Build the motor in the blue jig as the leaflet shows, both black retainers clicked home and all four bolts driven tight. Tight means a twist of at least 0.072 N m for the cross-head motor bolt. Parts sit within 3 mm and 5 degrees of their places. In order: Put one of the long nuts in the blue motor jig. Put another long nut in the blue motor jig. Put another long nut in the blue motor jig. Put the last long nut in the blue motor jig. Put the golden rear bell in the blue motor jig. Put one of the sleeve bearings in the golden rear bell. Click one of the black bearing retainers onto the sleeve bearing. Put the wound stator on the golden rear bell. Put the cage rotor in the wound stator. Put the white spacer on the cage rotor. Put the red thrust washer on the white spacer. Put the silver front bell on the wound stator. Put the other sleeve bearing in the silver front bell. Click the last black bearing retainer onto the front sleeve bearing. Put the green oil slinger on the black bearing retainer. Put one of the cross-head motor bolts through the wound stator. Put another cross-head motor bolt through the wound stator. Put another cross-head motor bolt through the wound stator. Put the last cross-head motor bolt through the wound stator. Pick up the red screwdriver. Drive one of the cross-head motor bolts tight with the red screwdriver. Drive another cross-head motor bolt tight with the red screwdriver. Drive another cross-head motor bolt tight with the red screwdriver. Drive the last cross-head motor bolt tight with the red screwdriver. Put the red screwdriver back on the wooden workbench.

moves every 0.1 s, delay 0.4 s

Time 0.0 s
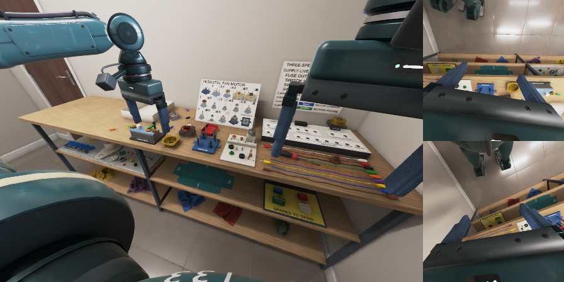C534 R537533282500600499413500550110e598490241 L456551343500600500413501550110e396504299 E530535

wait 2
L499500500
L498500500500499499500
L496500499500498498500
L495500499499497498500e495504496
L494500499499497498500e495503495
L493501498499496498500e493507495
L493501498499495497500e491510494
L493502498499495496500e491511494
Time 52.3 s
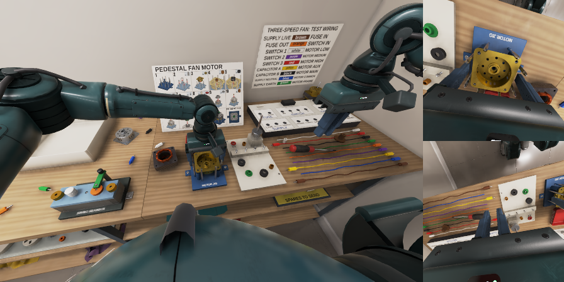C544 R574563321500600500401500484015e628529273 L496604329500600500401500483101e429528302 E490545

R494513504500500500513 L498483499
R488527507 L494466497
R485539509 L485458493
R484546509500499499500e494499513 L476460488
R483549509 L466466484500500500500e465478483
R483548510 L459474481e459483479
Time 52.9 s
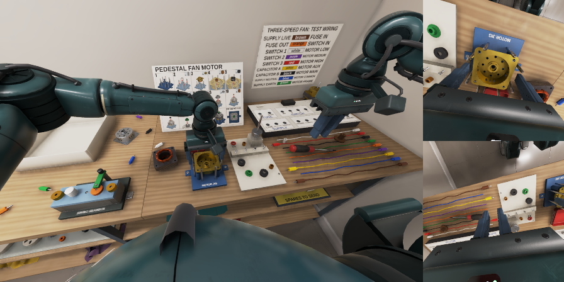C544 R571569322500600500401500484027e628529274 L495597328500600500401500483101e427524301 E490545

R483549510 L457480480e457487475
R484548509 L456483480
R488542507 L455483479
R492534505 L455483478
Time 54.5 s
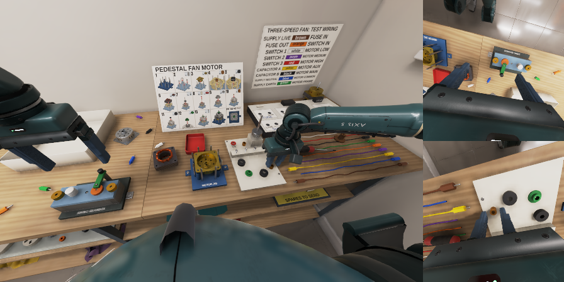C544 R558611329500600500401500483028e619533291 L425563296500600500401500483101e370520245 E490545

hold
hold
hold
R500506500
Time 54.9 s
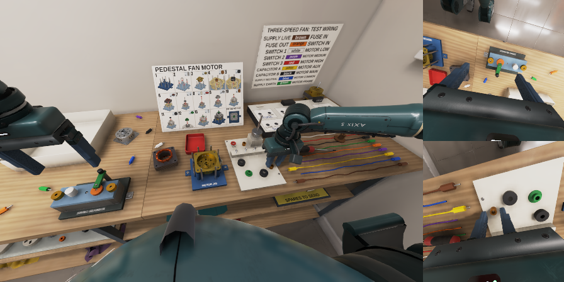C544 R558611329500600500401500483028e619533291 L424563295500600500401500483101e370521244 E490545

R500510500500500500472
R500508500
hold
hold
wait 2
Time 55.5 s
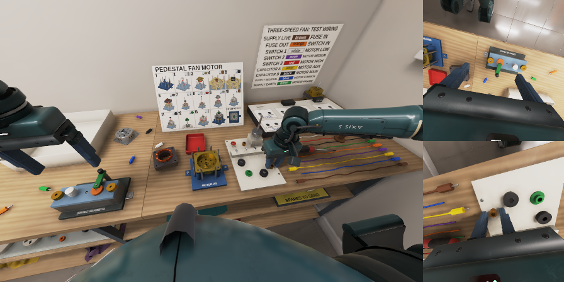C544 R558614329500600500401500483017e618534292 L424563295500600500401500483101e370521244 E490545

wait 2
R498484500
R493468500
R481462499
R469464498
R461470499
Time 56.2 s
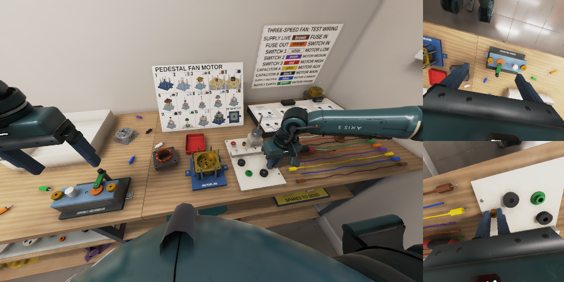C544 R558613329500600500401500483014e619533291 L424563295500600500401500483101e370521244 E490545

R455477499e472482527
R452483498
R451487498
R450490498500500501500
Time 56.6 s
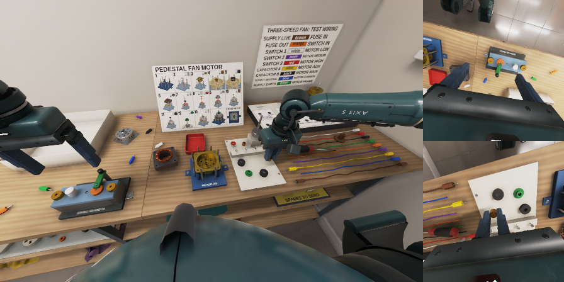C544 R549598329501600500401501483014e613528297 L424563295500600500401500483101e370521244 E490545

R449492498
R449496498e456493521
R450502498e454497519
R453512499e456503516
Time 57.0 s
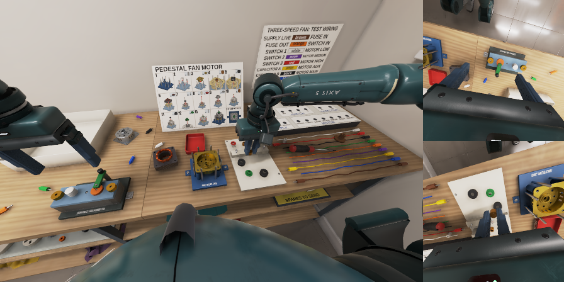C544 R528590328501600500401501483014e596522310 L424563295500600500401500483101e370520244 E490545

R459522499
R474528499
R489529500
R498521501
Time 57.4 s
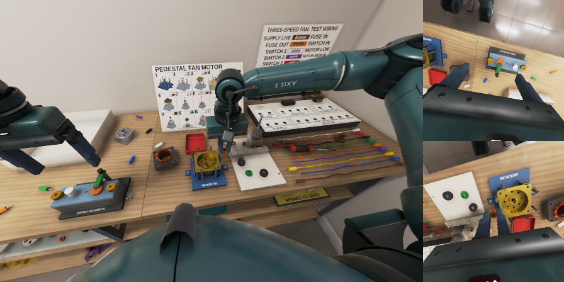C544 R506590327501600500401501483014e576521318 L424563295500600500401500483101e370520244 E490545

R500511500
hold
R501501500
hold
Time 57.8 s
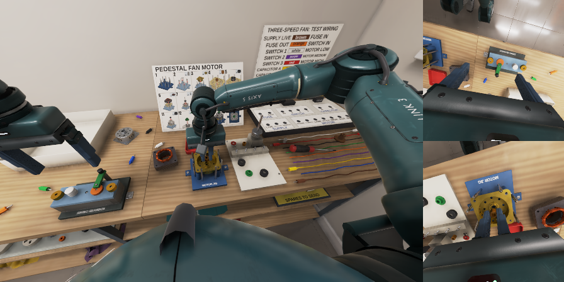C544 R496601327501600500401500483014e568527321 L424563295500600500401500483101e370520244 E490545

hold
hold
hold
R500501501
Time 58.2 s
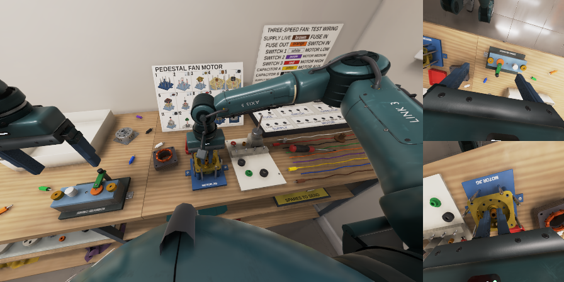C544 R497603327500600500401500483014e568527321 L424563295500600500401500483101e370520244 E490545

R500503501
R500504501
R500504501
R500503501
R500503500
R500500500
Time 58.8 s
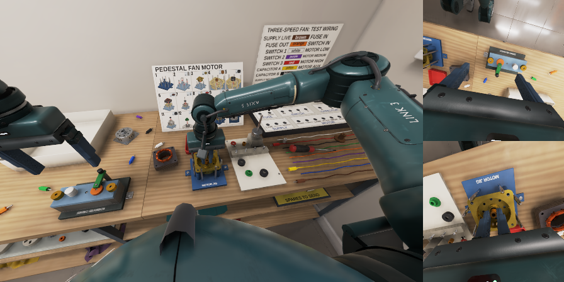C544 R497604327500600500401500483014e568528321 L424563295500600500401500483101e370520244 E490545

hold
hold
hold
hold
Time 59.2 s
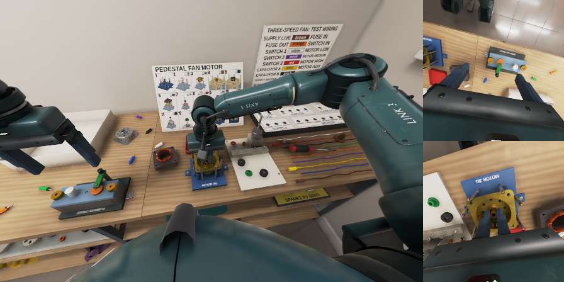C544 R497605328500600500401500483014e568528321 L424563295500600500401500483101e370520244 E490545

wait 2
R500501501
hold
R499501500
R499501499
R500501498
R501501499
R502501500
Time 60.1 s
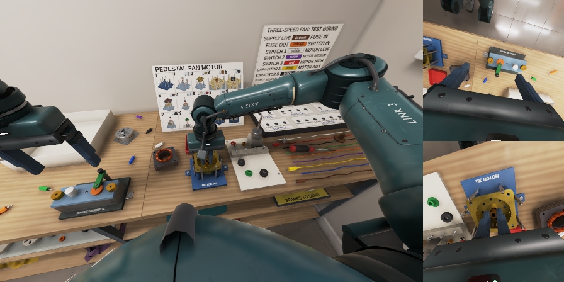C544 R496605328500600500401500483014e568528321 L424563295500600500401500483101e370520244 E490545

hold
R501501502
R500501502
R499501501
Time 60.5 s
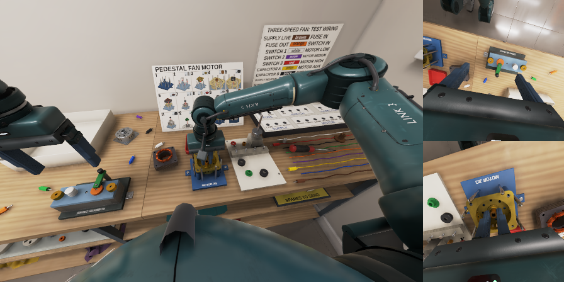C544 R497605327500600500401500483014e568528321 L424563295500600500401500483101e370520244 E490545

hold
R500501501
R500503500
R501504500
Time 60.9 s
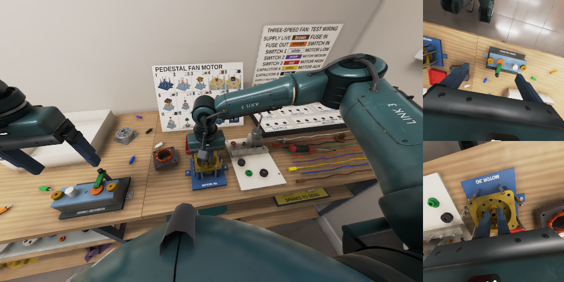C544 R497605328500600499401500483014e568528321 L424563295500600500401500483101e370520244 E490545

R501505500
hold
hold
R501508500
R501511499
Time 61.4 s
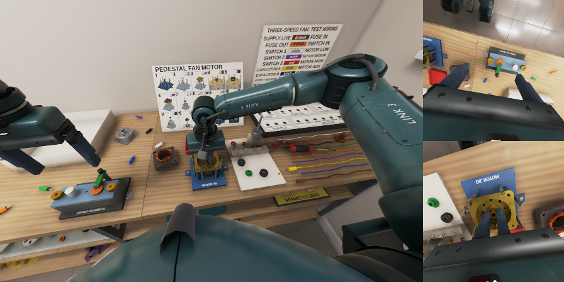C544 R497605328500600500401500483014e568529321 L424563295500600500401500483101e370520244 E490545

R501514499
R502517499
hold
hold
hold
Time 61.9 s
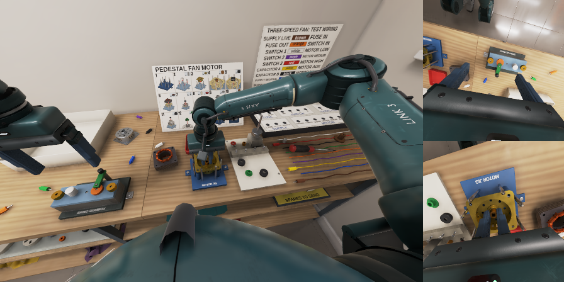C544 R496605328500600501401500483015e568529322 L424563295500600500401500483101e370521245 E490545

R501507500
R500502500499500499510
R500500501499500499507
R500500500500500500500
hold
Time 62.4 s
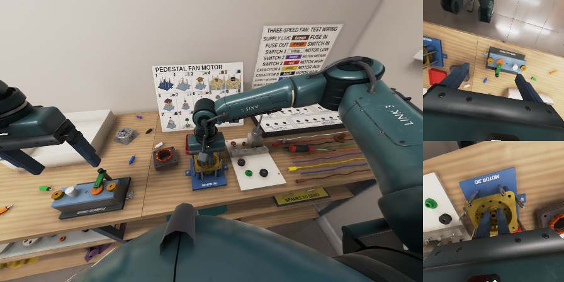C544 R497606328500600500401500483014e568530322 L424563295500600500401500483101e370521245 E490545

R500500500
hold
hold
hold
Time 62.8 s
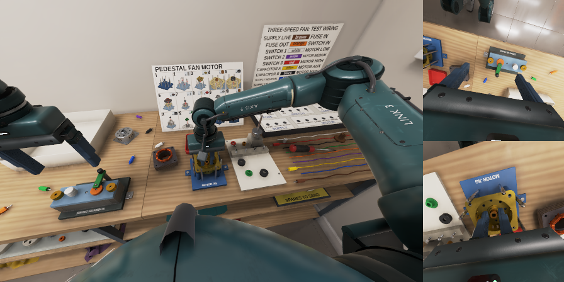C544 R497606327500600500401500483021e568529321 L424563295500600500401500483101e370520244 E490545

R501483500
R504466501500500500520
R514461503
R527467505
R539480507e538489487
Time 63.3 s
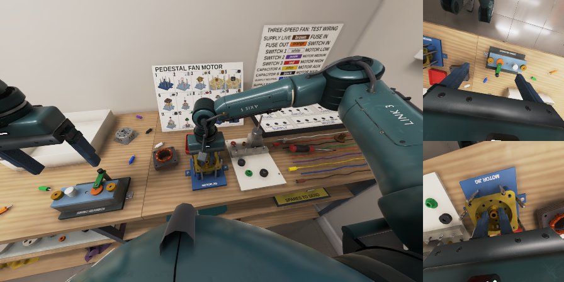C544 R497604327500600500401500483021e569528321 L424563295500600500401500483101e370520244 E490545

R548494509e543496484
R551502510500499500500
R549508509
R536524506
